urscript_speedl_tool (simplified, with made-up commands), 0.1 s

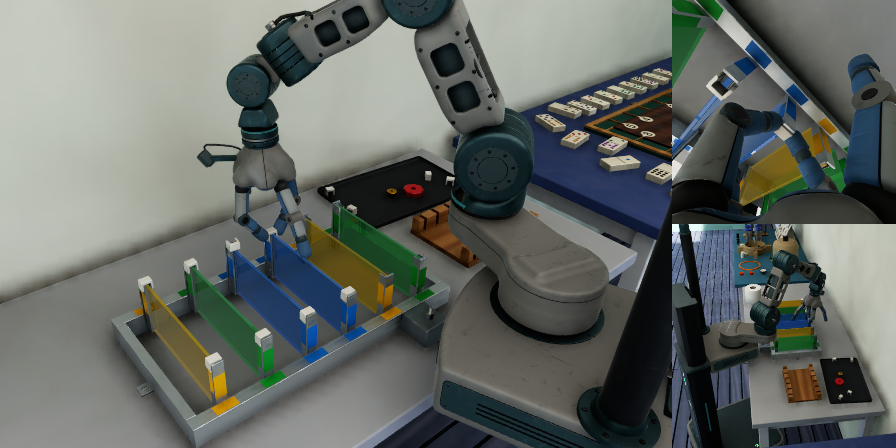R -100 583 892, 7 99 -9, 77 0 64, 11, tips 0 -15 156, 97 0 156, 0 15 156, -98 0 156. Base. Camera 692, 1 54 84, 100 -2 0

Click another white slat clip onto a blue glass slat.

speedl(in_tool([0.000, 0.000, 0.000, 0.00, 0.00, 0.00]), a=5)
rq_move(255)
set_thumb([0.000, -0.120, 0.050])
set_index([0.000, 0.000, 0.000])
set_middle([0.000, 0.190, 0.100])
set_ring([0.000, 0.000, 0.000])
set_base([0.000, 0.000, 0.00])
